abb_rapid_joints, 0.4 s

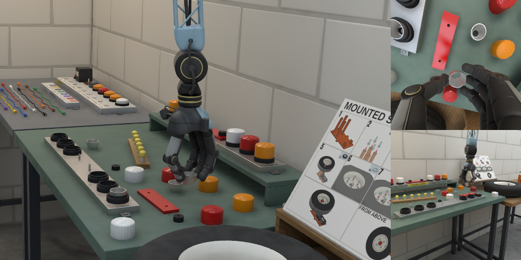R joints 34 73 1 102 2 4 -38, 550 -319 948, 3 0 -100, 100 4 3, 35, tips 0 -27 175, 30 21 177, 0 32 179, -30 21 177. Torso joints 936. Camera -478 -1518 1448, 64 73 -24, 76 -65 5
MoveAbsJ [34.4,73.1,1.0,101.6,1.8,3.7,-38.4], vmax, fine, tool0;
g_MoveTo 35.4;
Set_thumb [0.0,-26.8,175.0];
Set_index [30.3,21.3,176.7];
Set_middle [0.0,31.9,178.9];
Set_ring [-30.3,21.3,176.7];
Set_torso [935.5];

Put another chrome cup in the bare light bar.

MoveAbsJ [30.9,69.2,1.5,114.9,7.5,-5.7,-31.7], vmax, fine, tool0;
g_MoveTo 20.8;
Set_thumb [0.0,-25.3,175.3];
Set_index [30.3,24.4,177.7];
Set_middle [0.0,22.8,176.9];
Set_ring [-30.3,24.3,177.7];
